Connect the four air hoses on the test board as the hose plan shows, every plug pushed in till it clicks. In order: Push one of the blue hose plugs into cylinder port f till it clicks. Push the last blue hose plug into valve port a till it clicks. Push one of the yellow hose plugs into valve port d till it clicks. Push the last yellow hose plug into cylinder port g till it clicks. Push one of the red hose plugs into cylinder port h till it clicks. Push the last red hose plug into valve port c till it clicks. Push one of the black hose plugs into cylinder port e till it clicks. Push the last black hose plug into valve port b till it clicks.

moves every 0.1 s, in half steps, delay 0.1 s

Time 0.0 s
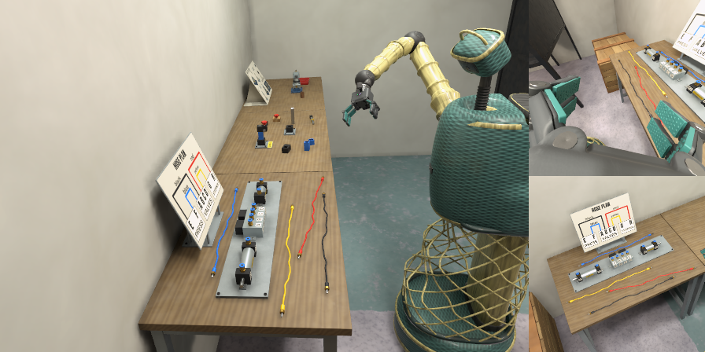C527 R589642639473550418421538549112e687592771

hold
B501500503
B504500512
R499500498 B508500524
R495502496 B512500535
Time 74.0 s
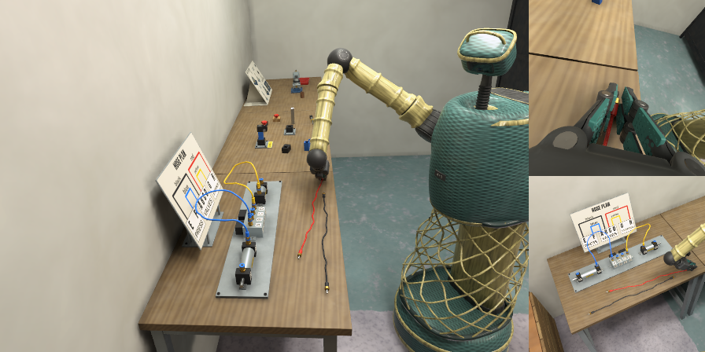C527 R553717664520570569596500472011e580593701

R478452494482500506500e534486554
R460444489469498508500
R443442486457498509500
R432444485451498511500e547520607
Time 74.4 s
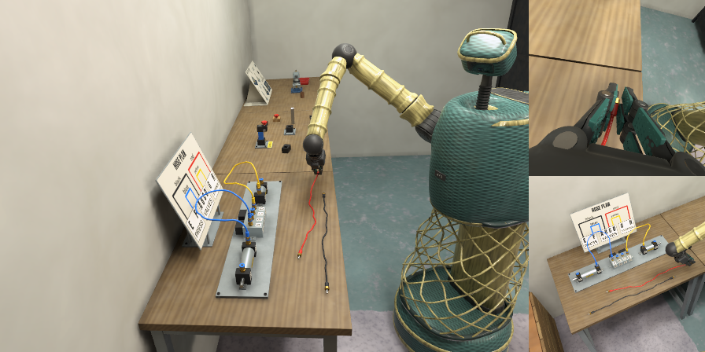C527 R547707662516582555596499473011e587590712

R423448482446496514500e540538607
R416456479444496515500e531550598
R414464476444498515500e522558585
R412474474444498515500e513566572
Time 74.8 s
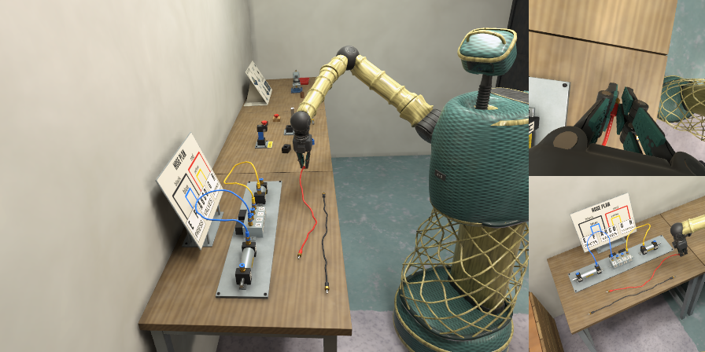C527 R527695657506599514597498475011e596600737

R410482474443498514500e506572563
R407486473443498514500e499576553
R406488472444496515500e493578545
R406486472444498515500
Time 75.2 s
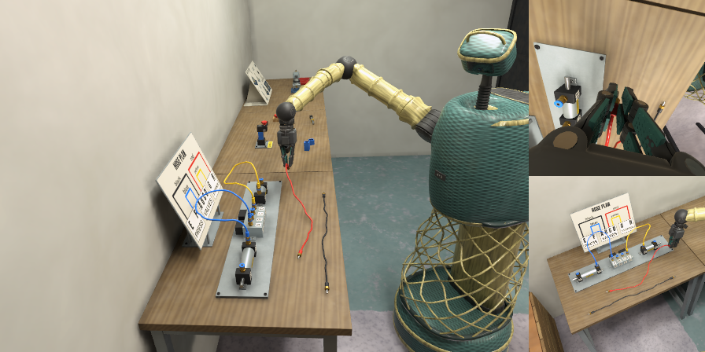C527 R510692653498598478597497477011e596611746

R407486473442498515500
R412492477446498514500
R420498481453500514500
R436504487465500510500
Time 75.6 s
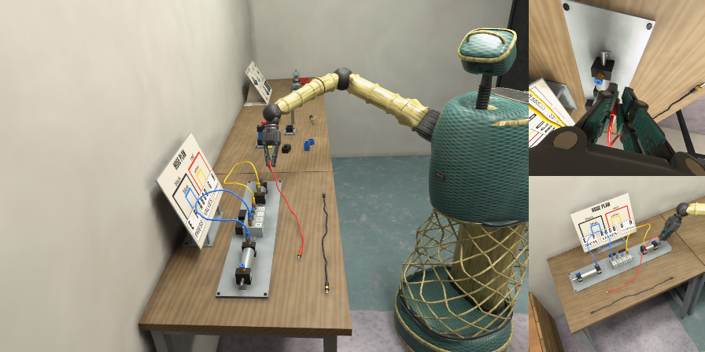C527 R490690648490581443598499480011e593626751

R453508492476500508500
R472508495485500503500
R485508496
R495506496498500501500
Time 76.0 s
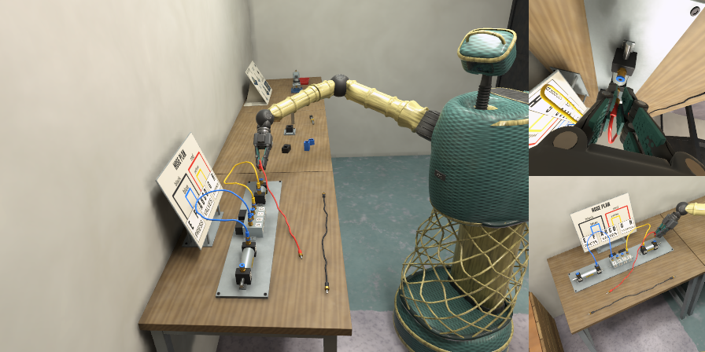C527 R481691647486571431598499480011e589635751

hold
R503498498
hold
hold
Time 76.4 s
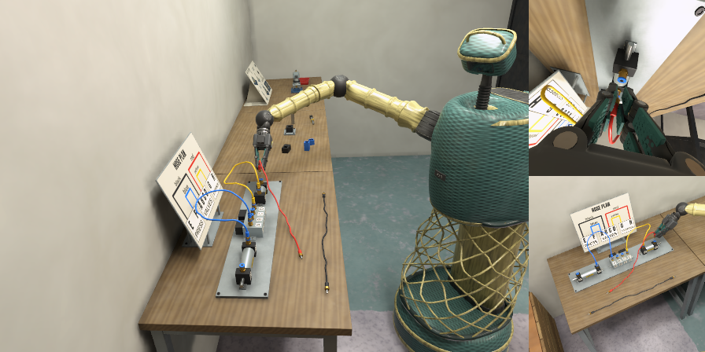C527 R481691647486570430598500480011e589635751

hold
hold
R502498496
hold
